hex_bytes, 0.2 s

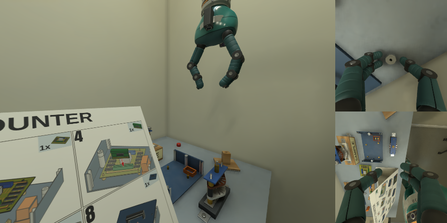R 104 -43 270, -1 100 0, 77 0 -63, 39, tips 0 -29 146, 12 28 146, -12 28 147. L -711 258 41, -1 100 -1, -100 -1 -8, 38, tips 0 28 146, 12 -27 147, -12 -27 146. Base. Camera 279, 0 11 99, 100 0 0

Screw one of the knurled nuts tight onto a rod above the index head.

800800800800800800AFE80080080080080080080080080080180283E800800800B3E800800800800800800800800800800800800
